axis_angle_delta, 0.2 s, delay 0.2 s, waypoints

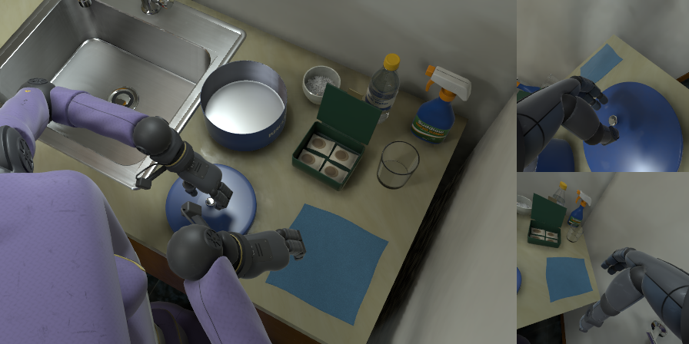R 414 13 295, 0 0 -100, 100 0 0, 83, tips 17 -11 104, 26 92 107, 7 92 107. L 349 239 68, -1 0 -100, -80 60 0, 45, tips 17 -10 106, 26 -71 107, 7 -71 107. Camera 349 -228 1161, 10 41 -91, 96 -28 -2

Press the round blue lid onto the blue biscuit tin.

right position: 0.0 0.0 0.0; rotation: 0.66 -0.75 -0.05 0.1
left position: 0.1 0.0 -3.5; rotation: -0.89 0.45 -0.04 0.4; gripper: 3.1; thumb: 0.1 -1.2 -0.2; index: 0.0 1.0 -0.2; middle: 0.0 0.7 -0.2
